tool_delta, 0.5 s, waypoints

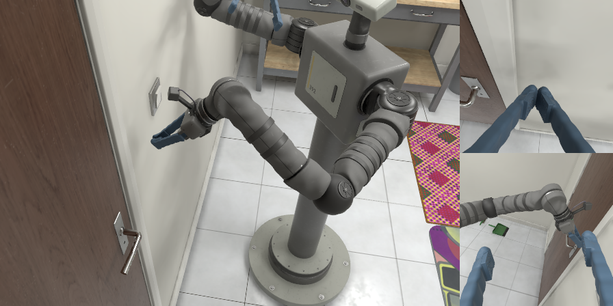R 85 504 1034, -8 36 -93, -92 -38 -7, 124. L -167 726 767, -74 67 10, 15 1 99, 0. Camera 1936, 2 71 71, 100 -3 0

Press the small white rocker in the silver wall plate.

R500500500 L503653503486496511500
